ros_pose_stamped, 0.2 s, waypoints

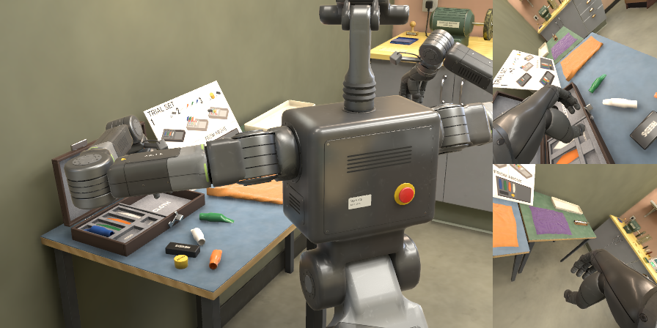R 404 -379 280, 0 0 -100, 99 -17 0, 36, tips 15 21 125, 21 72 125, 4 73 125, -12 73 122, -27 75 109. L 453 329 127, 0 0 -100, -62 78 0, 28, tips 15 -25 125, 24 -68 125, 7 -68 125, -10 -40 66, -22 -39 60. Base. Camera -1177 644 862, 88 -30 -37, -33 -94 -2
right_pose: {position: {x: 0.4040, y: -0.3792, z: 0.2805}, orientation: {x: 0.765, y: 0.644, z: 0.000, w: 0.000}}
right_gripper: {position: 0.0363}
right_thumb: {thumb_x: 0.0152, thumb_y: 0.0211, thumb_z: 0.1247}
right_index: {index_x: 0.0210, index_y: 0.0722, index_z: 0.1251}
right_middle: {middle_x: 0.0041, middle_y: 0.0726, middle_z: 0.1252}
right_ring: {ring_x: -0.0124, ring_y: 0.0726, ring_z: 0.1217}
right_little: {little_x: -0.0275, little_y: 0.0750, little_z: 0.1090}
left_pose: {position: {x: 0.4534, y: 0.3292, z: 0.1268}, orientation: {x: 0.329, y: -0.944, z: 0.000, w: 0.000}}
left_gripper: {position: 0.0279}
left_thumb: {thumb_x: 0.0150, thumb_y: -0.0254, thumb_z: 0.1245}
left_index: {index_x: 0.0238, index_y: -0.0685, index_z: 0.1250}
left_middle: {middle_x: 0.0065, middle_y: -0.0682, middle_z: 0.1252}
left_ring: {ring_x: -0.0095, ring_y: -0.0402, ring_z: 0.0660}
left_little: {little_x: -0.0215, little_y: -0.0390, little_z: 0.0598}
base: {forward: 0.0000, left: 0.0000, turn_left: 0.000}

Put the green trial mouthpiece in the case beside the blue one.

right_pose: {position: {x: 0.4040, y: -0.3792, z: 0.2805}, orientation: {x: 0.764, y: 0.645, z: -0.001, w: 0.002}}
right_thumb: {thumb_x: 0.0152, thumb_y: 0.0213, thumb_z: 0.1246}
right_index: {index_x: 0.0209, index_y: 0.0713, index_z: 0.1254}
right_little: {little_x: -0.0274, little_y: 0.0749, little_z: 0.1090}
left_pose: {position: {x: 0.4534, y: 0.3292, z: 0.1268}, orientation: {x: 0.329, y: -0.944, z: 0.002, w: -0.001}}
left_gripper: {position: 0.0288}
left_thumb: {thumb_x: 0.0149, thumb_y: -0.0255, thumb_z: 0.1245}
left_index: {index_x: 0.0239, index_y: -0.0692, index_z: 0.1259}
left_middle: {middle_x: 0.0065, middle_y: -0.0673, middle_z: 0.1251}
left_ring: {ring_x: -0.0096, ring_y: -0.0403, ring_z: 0.0654}
left_little: {little_x: -0.0214, little_y: -0.0390, little_z: 0.0599}
base: {forward: 0.0584, left: -0.0594, turn_left: -0.043}
